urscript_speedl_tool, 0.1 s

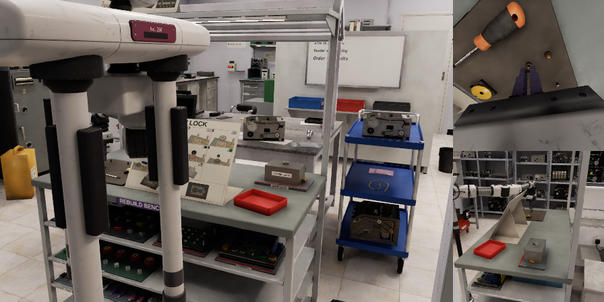R -539 458 1626, 1 100 0, -75 0 67, 8. Base. Camera 514, 0 25 97, 100 -1 0

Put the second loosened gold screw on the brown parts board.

speedl(in_tool([0.001, -0.002, 0.004, 0.00, 0.00, 0.00]), a=5)
rq_move(254)
set_base([0.000, 0.000, 0.00])
